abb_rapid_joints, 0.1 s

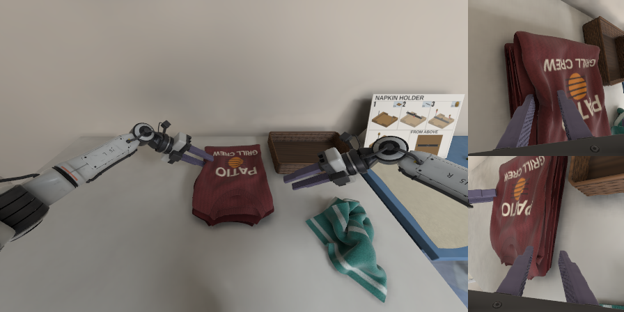R joints 56 65 -63 99 -67 58 -157, 488 -197 908, 17 70 -69, 0 -70 -71, 44. L joints 64 36 -67 66 -75 57 -160, 629 115 875, 25 -68 -69, 0 -71 71, 40. Torso joints 357. Base. Head 0 42. Camera 153 0 1333, 74 0 -67, 0 -100 0
T_ROB_R: MoveAbsJ [55.6,64.8,-62.7,98.7,-67.1,58.0,-157.2], vmax, fine, tool0;
T_ROB_R: g_MoveTo 44.0;
T_ROB_L: MoveAbsJ [63.8,35.8,-66.9,65.9,-74.6,56.5,-160.3], vmax, fine, tool0;
T_ROB_L: g_MoveTo 39.6;
Set_torso [356.9];
Set_base [0.0,0.0,0.0];
Set_head [0.0,42.0];

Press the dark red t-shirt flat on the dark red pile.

T_ROB_L: MoveAbsJ [63.4,35.9,-66.8,65.5,-74.4,56.6,-160.9], vmax, fine, tool0;
T_ROB_L: g_MoveTo 27.8;
